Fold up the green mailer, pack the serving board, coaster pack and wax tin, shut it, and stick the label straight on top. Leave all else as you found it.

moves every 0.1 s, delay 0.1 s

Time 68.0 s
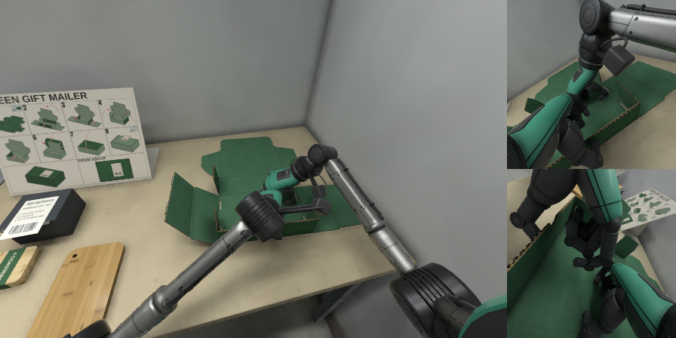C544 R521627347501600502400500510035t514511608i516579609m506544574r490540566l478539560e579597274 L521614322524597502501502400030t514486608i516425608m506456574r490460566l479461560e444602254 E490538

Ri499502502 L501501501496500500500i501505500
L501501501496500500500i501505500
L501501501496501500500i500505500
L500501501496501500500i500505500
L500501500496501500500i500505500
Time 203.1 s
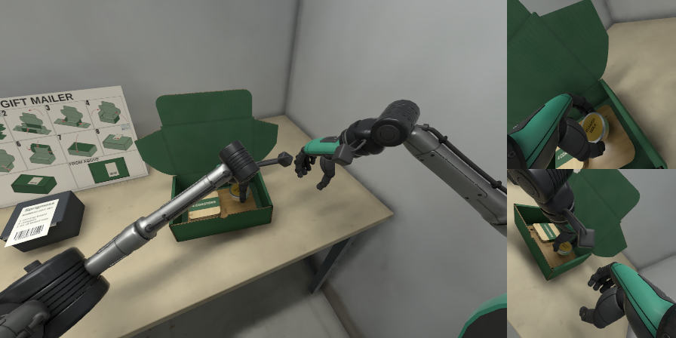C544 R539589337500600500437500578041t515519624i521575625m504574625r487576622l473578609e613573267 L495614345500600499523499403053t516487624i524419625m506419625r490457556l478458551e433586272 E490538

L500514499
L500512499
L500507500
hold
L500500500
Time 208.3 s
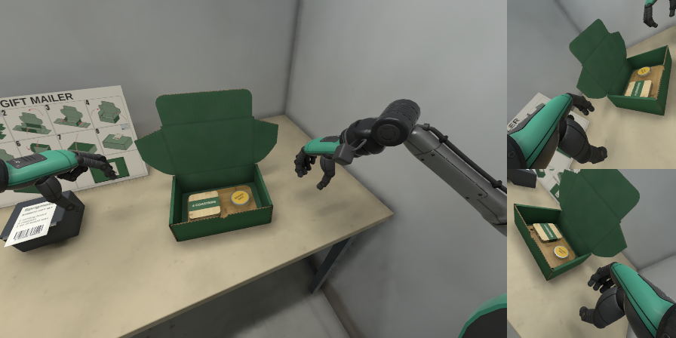C544 R539589337500600500437500578041t515519624i521575625m504574625r487576622l473578609e613573268 L418584322511597523457526414071t515496624i524411626m506410626r490460566l479461559e391583218 E490538

R473460514t500501500i500499500m500499500
R469455516500501500500t500505499i500498500m500499500
R469454516t500501500
R469455515t500505499i500497499
R468456514501501500500t500510498i500494499m500497500
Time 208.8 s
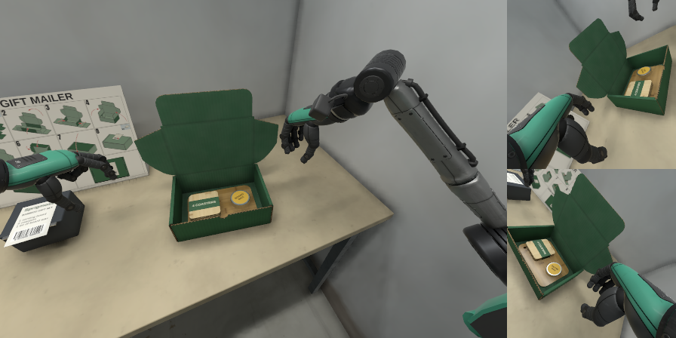C544 R526569344500600499438501578031t515525624i521570625m504571625r487571621l473573609e596569290 L418584322511597523457526414071t515496624i524411626m506410626r490460566l479461559e391583218 E490538

R465458513501503500500t500499500i500501500m500499500
R461462512501507500500i500502501
R456467510500511500500
R453471509500514500500e460466524
R451472508501515500500e462462520
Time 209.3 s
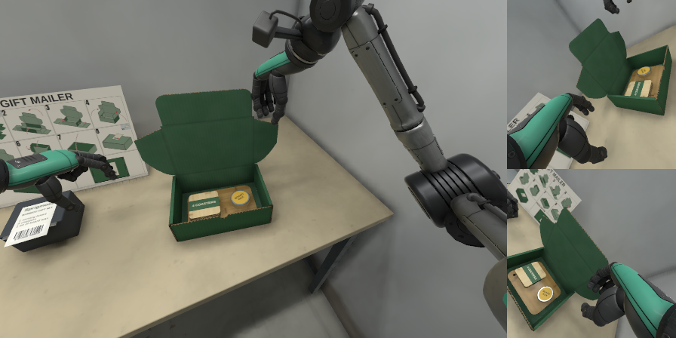C544 R506550350500600499447501585030t515525624i521570625m504570625r487571621l473573609e575556306 L418584322511597523457526414071t515496624i524411626m506410626r490460566l479461559e391583218 E490538

R452473510502515500500e464458515
R453477515501514501500e459462511
R455481522501514501500e456465506
R455487528501514501500e456463502
R465491526501511500500e468466498
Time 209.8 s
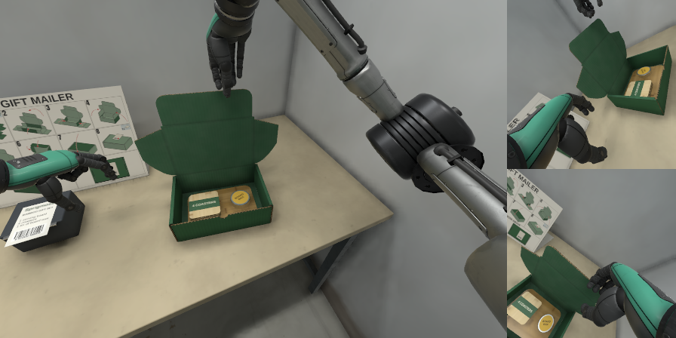C544 R483539358501600499469501595030t515524624i521570626m504570625r487571621l473573609e554536311 L418585322511597523457526414071t515496624i524411626m506410626r490460566l479461559e391583218 E490538

R483496515501506501500e484479499
R497499505501502501500
hold
hold
hold
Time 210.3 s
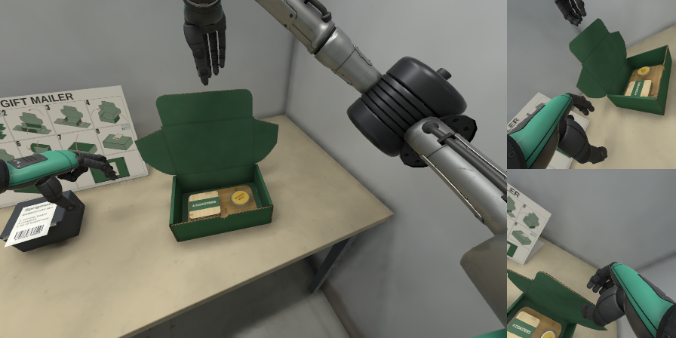C544 R476537363501600500477500597030t515524624i521570626m504570625r487571621l473573609e550531310 L418585322511597523457526414071t515496624i524411626m506410626r490460566l479461559e391583218 E490538

hold
R499500500
R500500501
R500500501
hold
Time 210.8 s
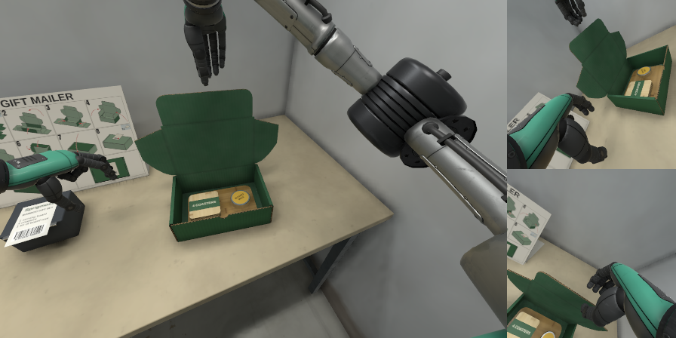C544 R476537363500600500477500597030t515524624i521570626m504570625r487571621l473573609e550531310 L418585322511597523457526414071t515496624i524411626m506410626r490460566l479461559e391583218 E490538

hold
R501517499e510505501
R502534498e516513502
R503542498e516519502
R501536499e510518501
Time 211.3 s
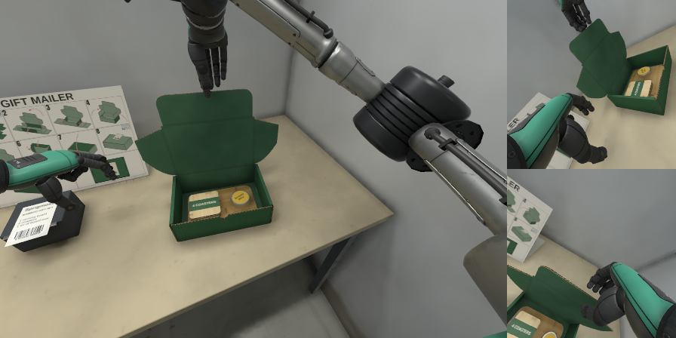C544 R476546363500600500477500597030t515524624i521570626m504570625r487571621l473573609e553533311 L418585322511597523457526414071t515496624i524411626m506410626r490460566l479461559e391583218 E490538

R500534500
R500531500
R500521499
hold
hold
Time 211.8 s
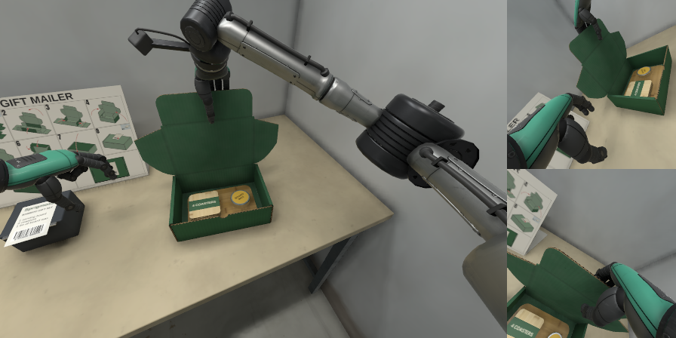C544 R477560363500600500477500597030t515524624i521570626m504570625r487571621l473573609e558542311 L418584322511597523457526414071t515496624i524411626m506410626r490460566l479461559e391583218 E490538

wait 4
R501499500
hold
hold
hold
Rt500504501i500494500m500496501r500495500l500495500
hold
Rt500504500i500494500m500495500r500495500l500495500
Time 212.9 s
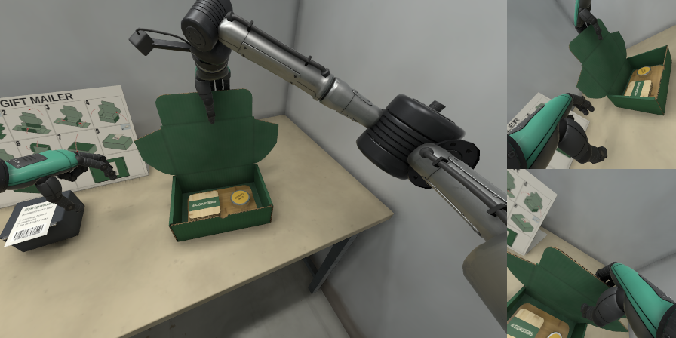C544 R477559363500600500477500597029t515525624i521569626m504569625r487570622l473572609e558542311 L418584322511597523457526414071t515496624i524411626m506410626r490460566l479461559e391583218 E490538

Rt500506500i500494500m500494500r500495500l500495500
Ri500494500m500494500r500495500l500495500
Rt500504500i500494500m500494500r500495500l500495500
Rt500505500i500494500m500494500r500495500l500495500
Rt499505500i500494500m500494500r500495500l500495500
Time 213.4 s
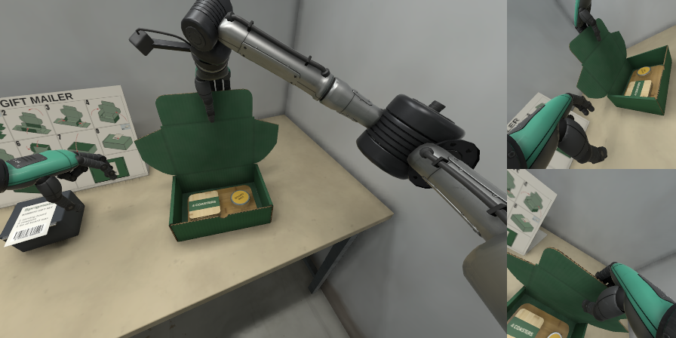C544 R477559363500600500477500597012t516532625i521559626m504560626r487561622l472563609e558542311 L418584322511597523457526414071t515496624i524411626m506410626r490460566l479461559e391583218 E490538

Rt499505500i500493500m500494500r500495500l500495500
Rt500506499m500494499r500495500l500494500
Rt500506499i500497499r500495500l500495500
Rt501508497i500495498m500498499r500492500l500492500
Rt502516494i499491496m500497498
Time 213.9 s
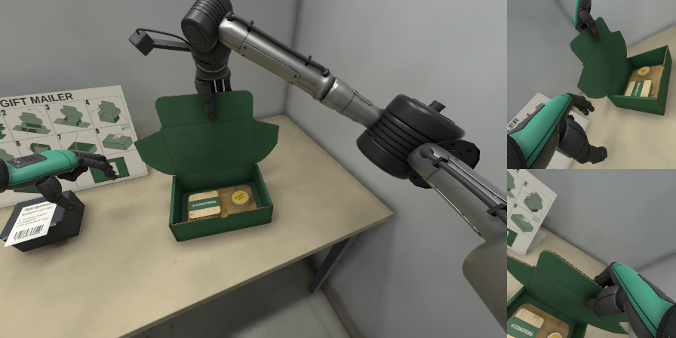C544 R477559363500600500477500597000t515537625i521552626m504552626r487553622l472555609e558542311 L418584322511597523457526414071t515496624i524411626m506410626r490460566l479461559e391583218 E490538

Rt503523491i499487495m500495497r501496498
Ri499489495r501495498l502498499
Rt503523491
Rr501496498
Rt502522491r501495498l501499499
Ri499489496
hold
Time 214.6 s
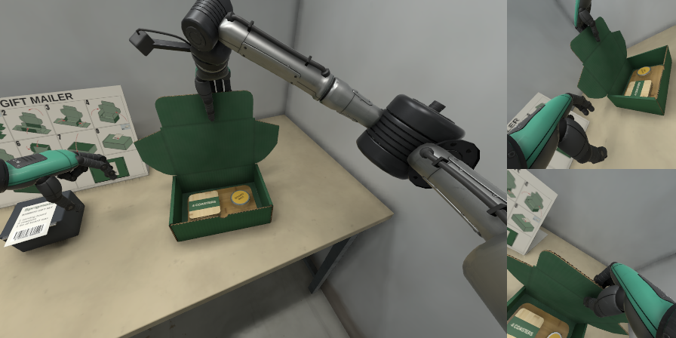C544 R477560363500600500476500597000t515538625i521551625m504551625r487551622l472550609e558542311 L418584322511597523457526414071t515496624i524411626m506410626r490460566l479461559e391583218 E490538

hold
R500500498507501502500
R501501496515501504500
R501502495519500505500
R501503495519500504500
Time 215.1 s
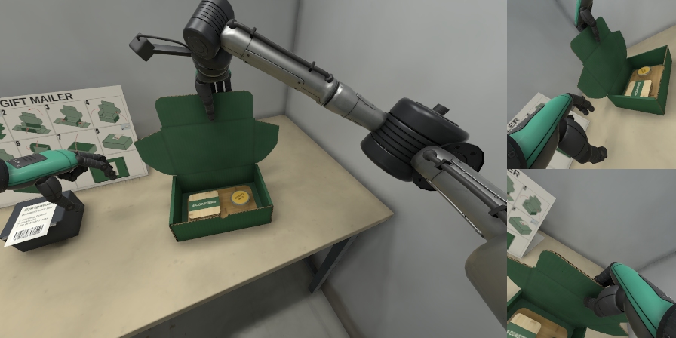C544 R477559363498600509477490597000t515538625i522550626m504551625r487551623l472551609e561543310 L418584322511597523457526414071t515496624i524411626m506410626r490460566l479461559e391583218 E490538

R501504496519501504500r501494497l500498500
R501506496520501505500
R501507496519501505500
R501508497519500505500m501497499l502495498
R501509498519501505500e512511495
